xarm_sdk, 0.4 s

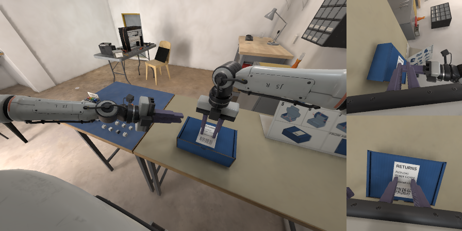R 500 20 84, 4 0 -100, -2 -100 0, 40. L 476 148 145, 58 -75 -33, 23 -24 94, 14. Base. Camera 146 33 472, 68 29 -67, 40 -92 0
right.set_servo_cartesian([500.2, 20.2, 84.2, -179.9, -2.5, -1.0])
right.set_gripper_position(269)
left.set_servo_cartesian([476.3, 148.5, 144.8, 109.1, 1.6, 38.5])
left.set_gripper_position(94)
base.move(0.0, 0.0, 0.0)

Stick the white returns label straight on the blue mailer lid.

right.set_servo_cartesian([489.2, 20.6, 94.2, -179.9, -2.2, -0.9])
right.set_gripper_position(268)
left.set_servo_cartesian([517.0, 186.9, 163.8, 109.7, 0.1, 38.8])
